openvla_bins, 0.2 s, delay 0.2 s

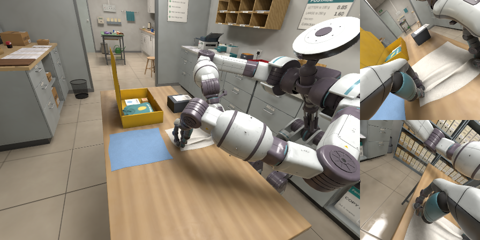R 196 82 870, -8 85 52, 39 51 -77, 0, tips 24 54 151, 36 67 153, 6 65 152. L 10 106 802, -7 86 51, 40 49 -77, 0, tips 21 -49 154, 29 -64 155, 4 -60 153. Base. Camera 525, 7 -85 -52

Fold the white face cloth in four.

132 124 117 128 128 128 0 128 128 128 128 128 128 128 128 128 131 122 117 128 128 128 0 128 127 127 128 128 128 128 128 128 128 128 128
